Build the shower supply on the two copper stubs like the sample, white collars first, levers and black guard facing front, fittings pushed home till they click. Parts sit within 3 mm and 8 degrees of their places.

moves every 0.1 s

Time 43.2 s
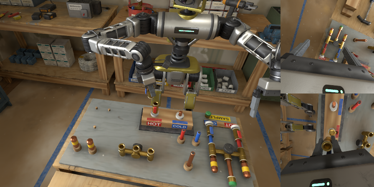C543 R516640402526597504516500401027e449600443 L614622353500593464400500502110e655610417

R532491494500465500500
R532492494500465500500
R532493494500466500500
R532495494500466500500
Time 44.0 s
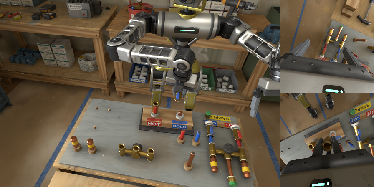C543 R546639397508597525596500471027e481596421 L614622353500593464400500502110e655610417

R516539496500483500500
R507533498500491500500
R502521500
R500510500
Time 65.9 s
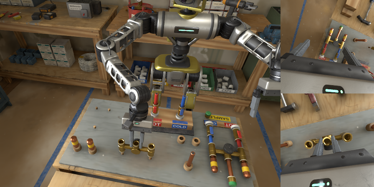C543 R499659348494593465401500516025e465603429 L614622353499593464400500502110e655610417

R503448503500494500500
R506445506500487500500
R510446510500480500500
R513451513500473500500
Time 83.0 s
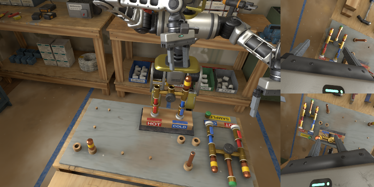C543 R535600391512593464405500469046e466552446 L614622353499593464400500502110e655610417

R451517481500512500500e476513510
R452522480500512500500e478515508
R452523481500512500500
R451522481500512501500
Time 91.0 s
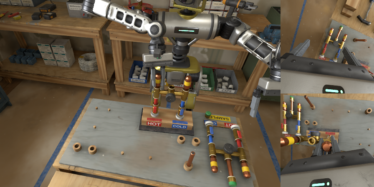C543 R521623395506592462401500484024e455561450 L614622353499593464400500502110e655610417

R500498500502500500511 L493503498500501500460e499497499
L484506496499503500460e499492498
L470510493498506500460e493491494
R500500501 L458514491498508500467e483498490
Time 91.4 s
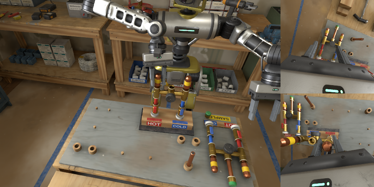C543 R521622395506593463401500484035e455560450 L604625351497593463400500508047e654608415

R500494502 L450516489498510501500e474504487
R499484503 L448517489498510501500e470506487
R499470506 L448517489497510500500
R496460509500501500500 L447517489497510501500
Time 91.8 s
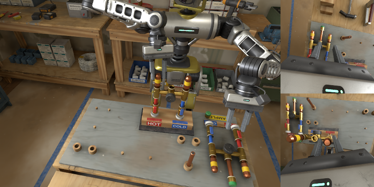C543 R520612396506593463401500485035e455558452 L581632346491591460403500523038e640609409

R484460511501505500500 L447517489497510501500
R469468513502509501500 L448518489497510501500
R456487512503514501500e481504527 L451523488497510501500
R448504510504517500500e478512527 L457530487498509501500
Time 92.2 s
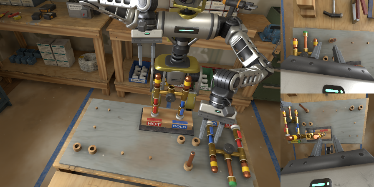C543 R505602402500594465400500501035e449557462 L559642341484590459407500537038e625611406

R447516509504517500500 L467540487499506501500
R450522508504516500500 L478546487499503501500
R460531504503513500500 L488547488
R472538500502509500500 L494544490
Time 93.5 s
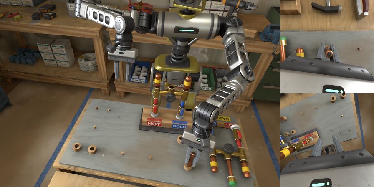C543 R483622404493596471403500525035e438572472 L550669334481589459409500541015e610620408

hold
L500500500
hold
L500499500
L500492500
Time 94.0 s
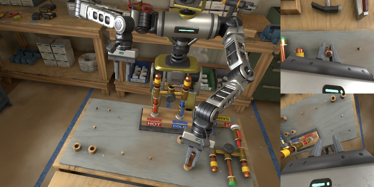C543 R483622404493596472403500525035e438572472 L550669334481589459409500541015e610620408

L500483500
L500472500
L500463501
L498454505500501500500
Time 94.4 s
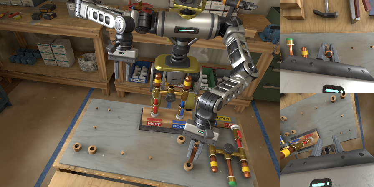C543 R483622403493596472403500525035e438572472 L549655334481589459409500541015e611616407

L497449511500502500500
L494449519500504500500
L492453527500505500500
L490459534500506500500
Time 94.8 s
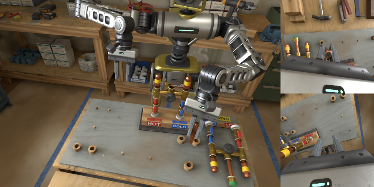C543 R483622404493596472403500525035e438572472 L547633344479589459412500547015e615607405

L488465540501507500500e504493499
L487469544501507499500e501496500
L486472547500507499500
L486472547500508500500
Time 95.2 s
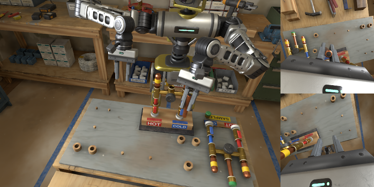C543 R483622404493596472403500525035e438572472 L541620363475589462417501556015e616604404

L486473547501508500500
L486472547501508500500e497476498
Re501497501 L485473547501508500500e501465499
L486479546501508500500e502464501
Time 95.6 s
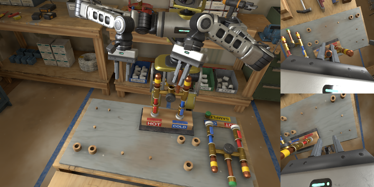C543 R483622403493596472403500525035e438572472 L535607384470589465425501566015e615595404

L488488542501507500500e499478501
L492502526501504500500e499497500
L496511509500502500500
L499511501
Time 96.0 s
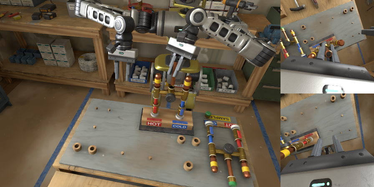C543 R483622404493596472403500525035e438571472 L532609393469589467428501570015e615590404

L500504500
hold
hold
L500503501
L500507502
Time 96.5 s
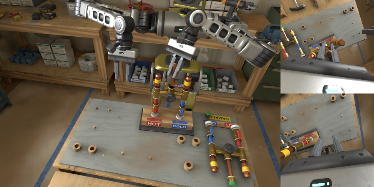C543 R483622404493596472403500525035e438571472 L532610393469589467428501570015e615591404

L500512501
L499516500
L499517499
L500517499
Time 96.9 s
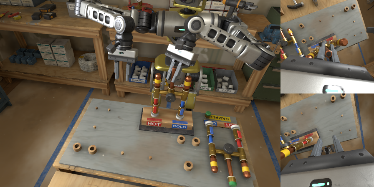C543 R483622404493596471403500525035e438571472 L532615393469589467428501570015e616594404

L499515499
L499518498501500500500
L498520498
hold
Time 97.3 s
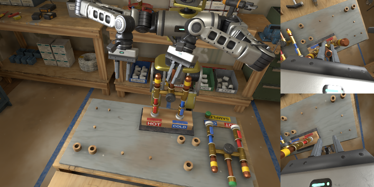C543 R483622404493595471403500525035e438571472 L532617393468589467428500570015e616595404

hold
L499511499
L500505500
L500501500
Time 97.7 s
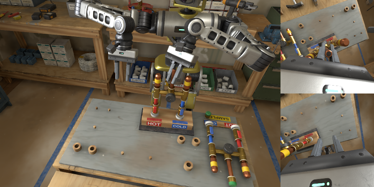C543 R483622404493596472403500525035e438571472 L532617393468589467428500570015e616595404

L500499500
L500498500
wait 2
L500498500501500499531
hold
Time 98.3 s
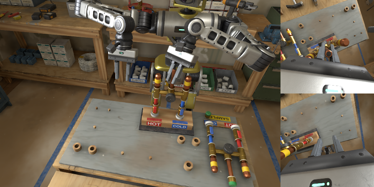C543 R483622404493596471403500525035e438571472 L532617393468589467428500570030e616595404

hold
hold
hold
hold
L501497501
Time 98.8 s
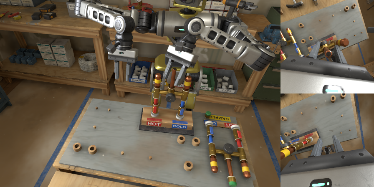C543 R483622404493596472403500525035e438571472 L532616393468589468428500570046e616595404

L502490502
L504478504
L507466506e502475502
L517468509501497499500e512467504
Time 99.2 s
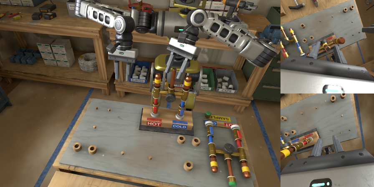C543 R483622404493596472403500525035e438571472 L534607395468589468428500570046e616589404

L532482512502491498500e526470506
L542501512503487497500e536477508
L546519511504485497500e539491508
L546529510505485497500e537505507
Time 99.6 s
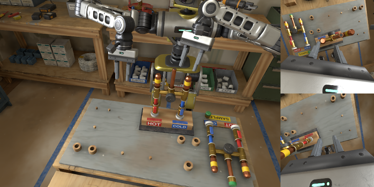C543 R483622404493596471403500525035e438572472 L550606400477591466417500556046e631579407

L545532510506485497500e535512507
L543533509505485497500e533517507
L541535509505486497500e532518509
L539539508505487498500
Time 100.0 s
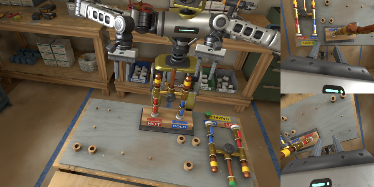C543 R483622404493596471403500525035e438571472 L570621404488595470407500537046e646586411

L535542506504488498500
L530544504504490498500
L526546503503491499500
L521549501503492499500
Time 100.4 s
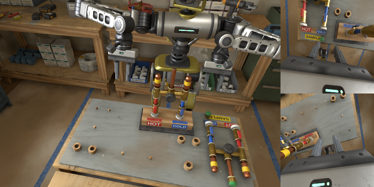C543 R483622404493596472403500525035e438572472 L583640406494596474402500521046e658597417

L516551499502494500500
L511550498501496500500
L506548497
L503540496500499500500
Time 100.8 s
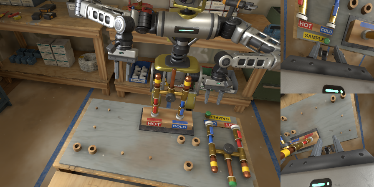C543 R483622404493596471403500525035e438572472 L588662405496597476401500514046e663608422

L501528497
L500515498500500500500
hold
hold
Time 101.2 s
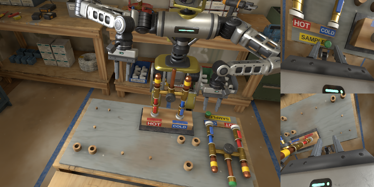C543 R483622404493596471403500525035e438572472 L589670404497597476401500514046e663612423

hold
hold
L499505499
L499511499
L499518499
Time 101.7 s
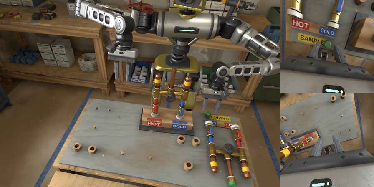C543 R483622404493596472403500525035e438572472 L589673404496597476401500514046e662613423

L498522498
L498519498
L500513498
hold
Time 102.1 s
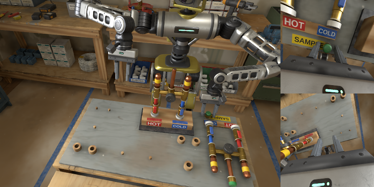C543 R483622404493596472403500525035e438572472 L588680403497597476401500514046e661617423

L500502500
hold
hold
L501500500500500500460
L501500500500500500460
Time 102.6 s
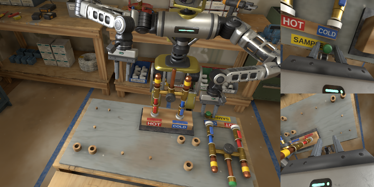C543 R483622404493596472403500525035e438572472 L588681403497597476401500514040e661617423

L501500500500500500460
L500498500
L500493500
L500484500
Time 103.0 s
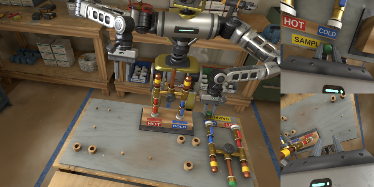C543 R483622404493596472403500525035e438572472 L588680403497597476401500514026e661616423

L500471500
L499459500
L498451499
L497448499e497474492
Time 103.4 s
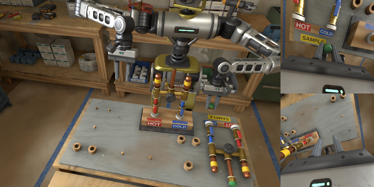C543 R483622404493596472403500525035e438572472 L588666403496597476401500514026e662610422

L495448500500502500500e493472491
L493449499
L491449498501502500500
L489449498501502500500
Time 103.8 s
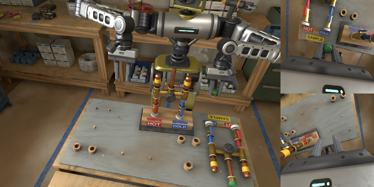C543 R483622404493596472403500525035e438572472 L585640403496597476401500516026e659598418

L486450498500503500500
L483450497500504500500e482463492
L479452496500505500500e480455495
L475455496500506500500e476459496
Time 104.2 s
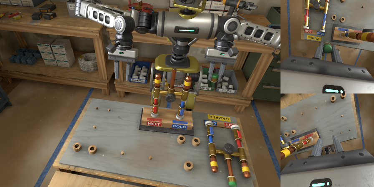C543 R483622403493596471403500525035e438571472 L578618402494597477403500522026e651583414

L469460495500507500500e470467495
L463465494500508500500e466466497
L457471493500510500500e461471497
L453476492499511500500
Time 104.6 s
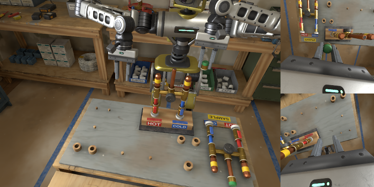C543 R483622404493596471403500525035e438571472 L562602399492597478406500534026e636568412

L451480492499511501500
L452482492500511501500
L455489493500510501500
L460498494499509501500
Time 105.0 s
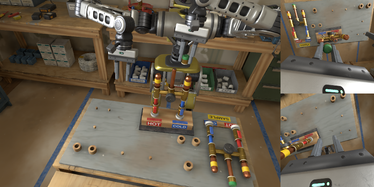C543 R483622404493596472403500525035e438571472 L541595396489597480413500549026e616564411

L476507496
L492512498500502500500
L500509499
hold
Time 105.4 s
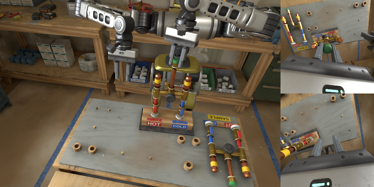C543 R483622403493596472403500525035e438572472 L535598395487597480416500554026e611566411

L500501500
hold
hold
L500503501
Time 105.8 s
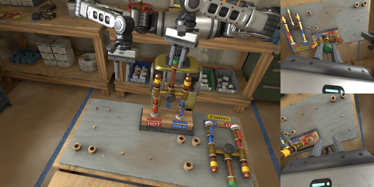C543 R483622404493596472403500525035e438572472 L535599395487597480416500554026e611566411

L500507501
L500513500
L500516500
L499517500
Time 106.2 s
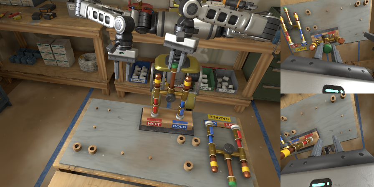C543 R483622404493596471403500525035e438572472 L534604395487597480416500554026e612568410

L500518500
L500516500
L500519499500500500500
L500520499
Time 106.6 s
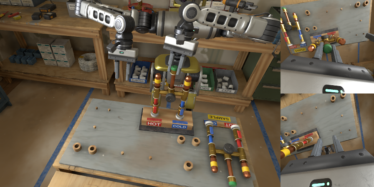C543 R483622404493595471403500525035e438571472 L534607395486597478415500553026e612570409

hold
hold
hold
L501512500
L501505501
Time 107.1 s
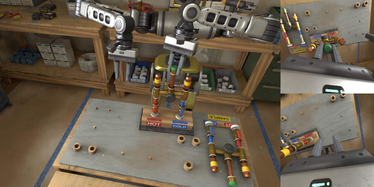C543 R483622404493596471403500525035e438572472 L534607395485596478415500553026e613570409

L501502501
L501499502
L501498502
hold
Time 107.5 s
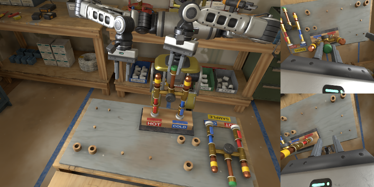C543 R483622403493596472403500525035e438572472 L534607395486597479415500553026e612570409

hold
L501499501
L501500500
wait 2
L501500500501500499510
hold
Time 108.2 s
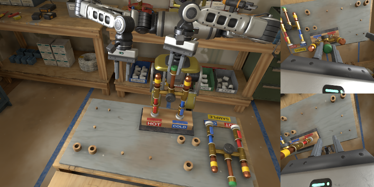C543 R483622404493596471403500525035e438572472 L534607395487597479415500553036e612570409

hold
hold
hold
hold
L500499500
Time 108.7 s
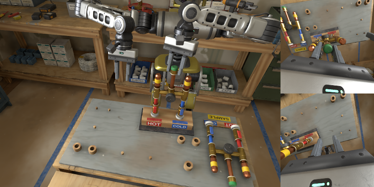C543 R483622404493596472403500525035e438572472 L535607395487597480415500553036e612570409

L500494501
L501486502
L504473503
L510465503500499500500
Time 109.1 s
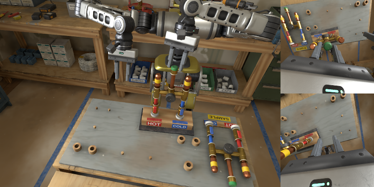C543 R483622403493596472403500525035e438572472 L535600396487597480415500553036e612566410

L526478501499497500500
L541496498498495501500
L549508495498494501500
L550512495499494501500
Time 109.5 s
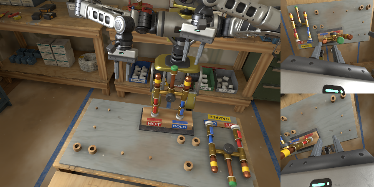C543 R483622403493596472403500525035e438572472 L551596395487596476412500548036e626566411

L550514495499494500500
L549514495499494500500
L547513495499495500500
L543511496499495500500
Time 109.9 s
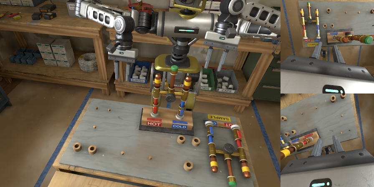C543 R483622404493596471403500525035e438572472 L572602393488596474408500540036e647572415

L531508497499496500500
L519506498
L508503499500499500500
hold
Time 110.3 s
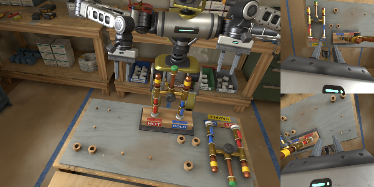C543 R483622404493596472403500525035e438572472 L582604392489595472407500536036e655576419

hold
L500500500
hold
hold
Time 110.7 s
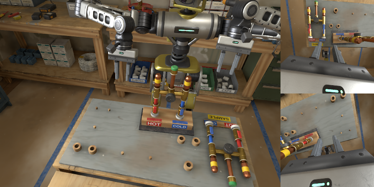C543 R483622404493596472403500525035e438572472 L582604392489595472407500536036e655576419

hold
hold
hold
hold
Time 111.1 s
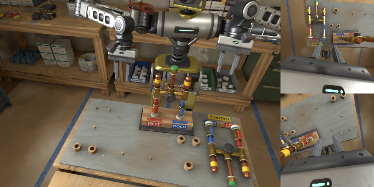C543 R483622404493596472403500525035e438572472 L582604392489595472407500536036e655576419

done
